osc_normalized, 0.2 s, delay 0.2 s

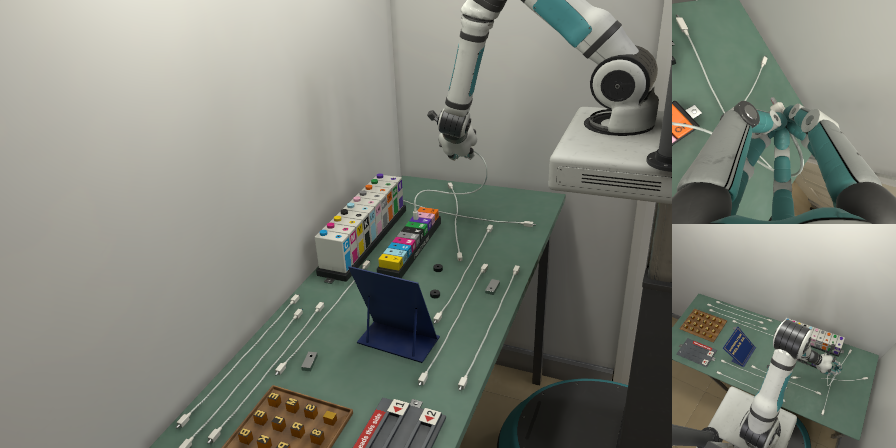R 506 -215 1035, 20 -75 -62, -98 -20 -8, 4, tips 0 -8 142, 12 -4 150, 9 7 144, -8 7 144, -11 -4 150. Base. Camera -80 1467 1775, 46 -75 -48, -87 -48 -10

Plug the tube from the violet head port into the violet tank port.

[0.045, 0.033, 0.035, -0.049, 0.102, 0.187, 1.00, 0.000, 0.000, 0.000, 0.000, 0.000, 0.000, 0.000, 0.000, 0.000, 0.000, 0.000, 0.000, 0.000, 0.000, 0.000, 0.000, 0.000, 0.000]
